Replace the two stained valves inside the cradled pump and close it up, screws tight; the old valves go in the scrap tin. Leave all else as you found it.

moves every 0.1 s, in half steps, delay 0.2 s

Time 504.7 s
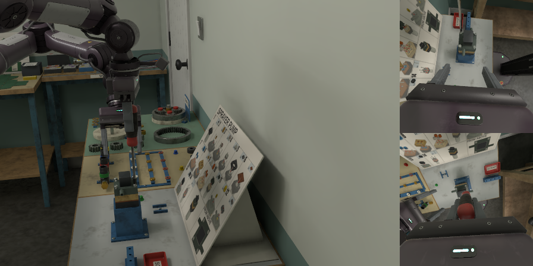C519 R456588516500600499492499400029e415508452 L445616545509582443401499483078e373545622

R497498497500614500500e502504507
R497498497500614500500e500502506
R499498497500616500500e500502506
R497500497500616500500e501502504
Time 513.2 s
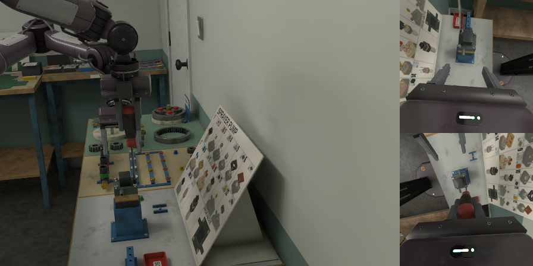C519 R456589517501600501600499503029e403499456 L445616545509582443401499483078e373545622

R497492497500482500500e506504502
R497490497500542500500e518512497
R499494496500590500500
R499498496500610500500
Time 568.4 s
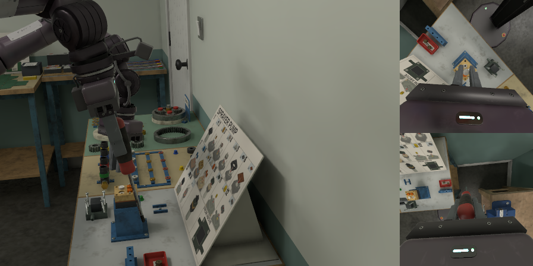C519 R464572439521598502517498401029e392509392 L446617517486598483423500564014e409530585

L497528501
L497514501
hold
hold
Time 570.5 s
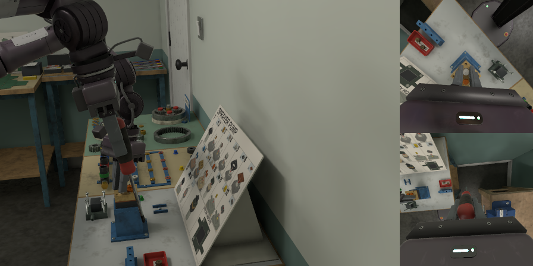C519 R465572439521598502517499401029e392509392 L446629517485597482424500565014e411536585

L496498505
L499500504
L498502499
L498502499
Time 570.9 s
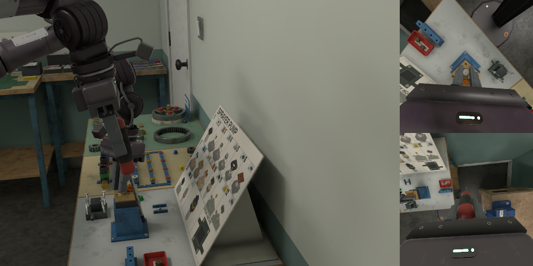C519 R465572439521598502517499401029e392509392 L446629517485597482424500565014e411536585

L497504501
hold
hold
L497498501
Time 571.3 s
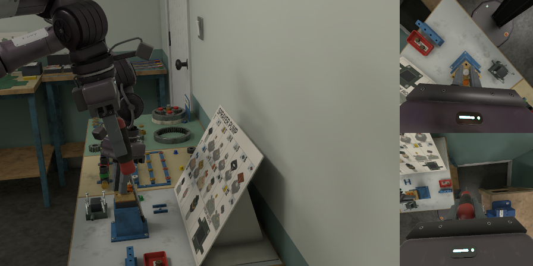C519 R465572439521598502517499401029e392509392 L446630517485597482424500565014e412537585

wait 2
L497498501501500498506
hold
L497498501500500500500
hold
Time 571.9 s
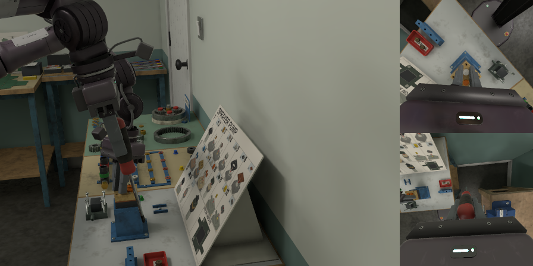C519 R465572439521598502517498401029e392509392 L446630517485597482424500565014e412537585

hold
L497500501
L497486503500500500540
L496458505500498500540
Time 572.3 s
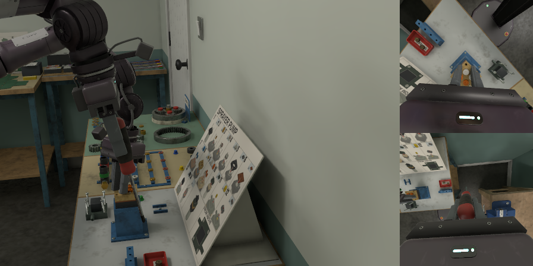C519 R465572439521598502517499401029e392509392 L446630517485597482424500565020e412537585

L478454522504478499540e479476520
L450480557515448499527e463488551
L429502582522428497500e453504569
L424510591523420495500e448512569
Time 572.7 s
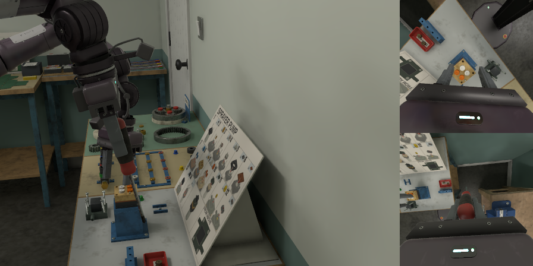C519 R465572439520598502517499401029e392509392 L443623520488598484416498555061e409533588

L428524586521422494500e451514562
L436546576516430495500
L454568552512448495500
L477584524507476498500
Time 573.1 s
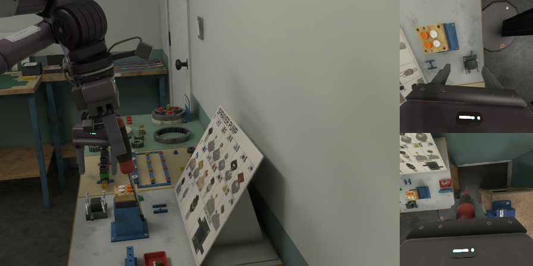C519 R464572439521598502517498402029e392509392 L427627539498600495400498499076e397535603

L492580506502494501500
L498558499
L499532497
L498512499
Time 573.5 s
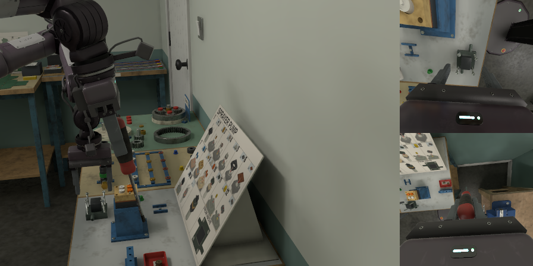C519 R465572439520598502517498401029e392509392 L423644544499600499402499482076e397544607

hold
hold
hold
hold
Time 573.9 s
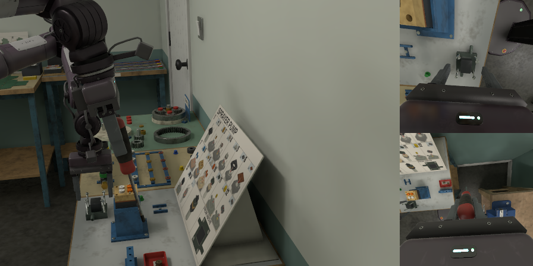C519 R464572439521598502517498401029e392509392 L423647544500600499402500482076e398546606

hold
hold
hold
L498498499
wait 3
L498516499e509502492
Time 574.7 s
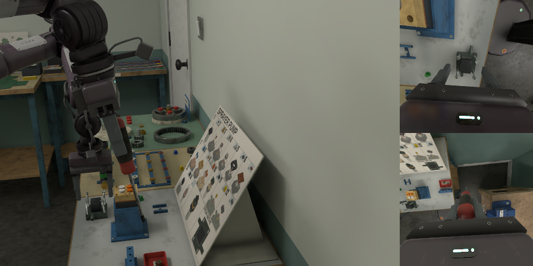C519 R465572439521598502517498401029e392509392 L423647544500600499402499482076e398546606

L498534499
L497544501
L497544501501500498500
L498538499
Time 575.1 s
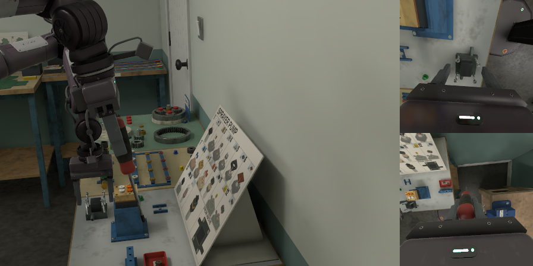C519 R465572439521598502517498401029e392509392 L423652544500600499402499482076e399547605

L497530501
L498516499
hold
hold
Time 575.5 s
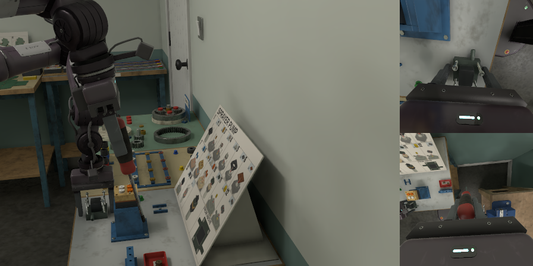C519 R465572439521598502517498401029e392509392 L423660544500600499402500482076e401552604

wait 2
L499500502502500501500
L499500502502500501460
L497498501500500500460
L497498501500500500460
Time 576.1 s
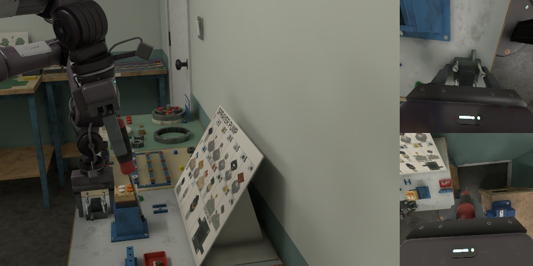C519 R465572439521598502517498401029e392509392 L424660544500600500402500482076e402552603

L497498501500500500460
L498500499500500500460
L498500499500500500490
L498496499500500500490
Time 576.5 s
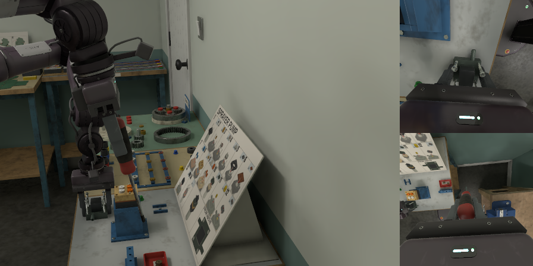C519 R465572439521598502517498401029e392509392 L423660544500600500402500482058e402552603

L503484497500500500490
L508468494
L511460491e501476496
L509458492e502474492
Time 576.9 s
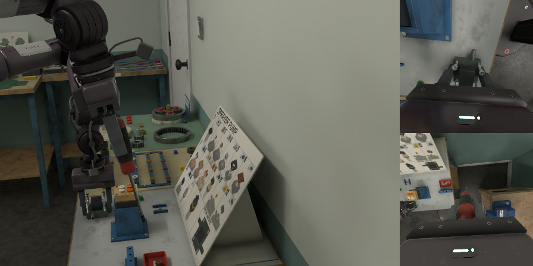C519 R465572439521598502517498401029e392509392 L424658544500600500402500482058e402552603

L509452492e499474497
L506444494e496472499
L503432499e488466505
L500416500e481460507
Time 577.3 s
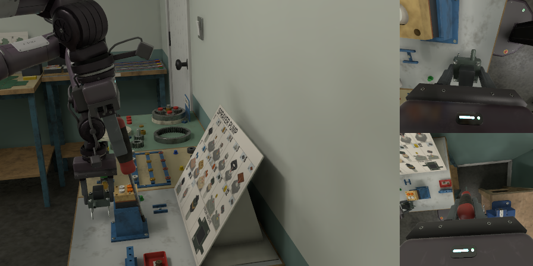C519 R465572439521598502517498401029e392509392 L426650542500600500402500482058e402546603

L498412499e478448503
L501412498e478438495
L511418487e488440484
L525426474e500440466
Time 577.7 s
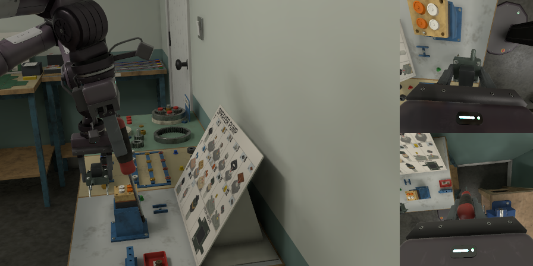C519 R465572439521598502517498401029e392510392 L427630542500600500402500482058e397537604

L544444462e520452450
L556462449e536472440
L560472444e542484436
L558478443498502499500e540490435
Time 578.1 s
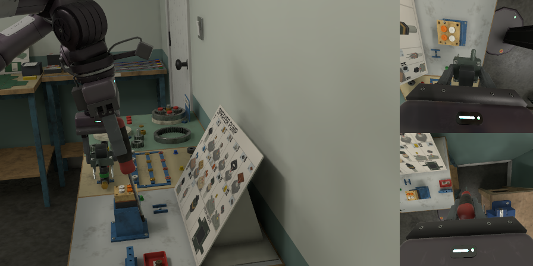C519 R464572439521598502517498401029e392509392 L434616535499600500402500482058e397525597

L552496449
L544518460
L524532478
L506534496
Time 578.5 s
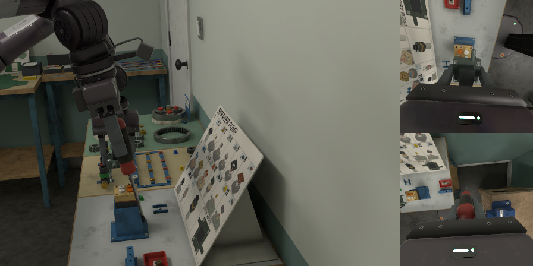C519 R465572439521598502517498401029e392509392 L447614523499600500401499483058e406522584

L499522504
hold
hold
hold
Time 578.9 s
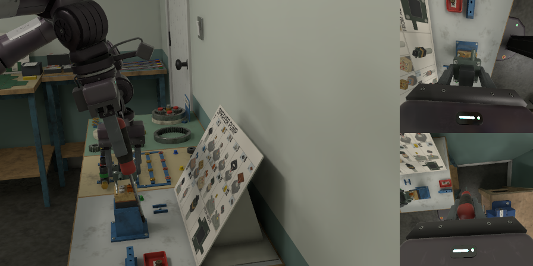C519 R465572439521598502517499401029e392509392 L450620521499600500401499483058e410526580

hold
hold
hold
hold
hold
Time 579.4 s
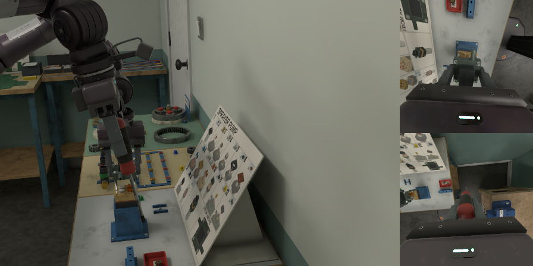C519 R465572439521598502517499401029e392509392 L450620521500600500401500483058e410526580

hold
hold
L497498503
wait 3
L496504501
L495512503
L495516503
